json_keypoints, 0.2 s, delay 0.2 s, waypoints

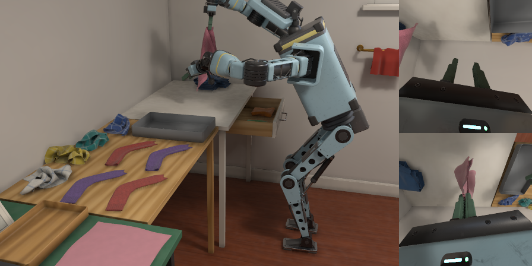R 597 -84 1245, 11 3 -99, -26 97 0, 3. L 624 259 1034, 74 -43 -52, 50 87 -1, 35. Base. Camera -17 2142 1489, 28 -89 -36, -96 -29 -2
{"right": {"points": [583.7, -87.6, 1363.8, 599.7, -94.9, 1244.5, 593.7, -72.7, 1244.6]}, "left": {"points": [535.8, 310.3, 1096.6, 638.0, 282.7, 1033.5, 610.2, 234.8, 1034.0]}, "base": [0.0, 0.0, 0.000]}

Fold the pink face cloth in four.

{"right": {"points": [585.1, -90.4, 1356.1, 599.1, -99.3, 1236.7, 596.1, -77.0, 1236.8]}, "left": {"points": [539.8, 300.7, 1077.0, 635.8, 244.1, 1024.5, 597.3, 204.3, 1026.4]}, "base": [0.0, -0.1, 0.000]}
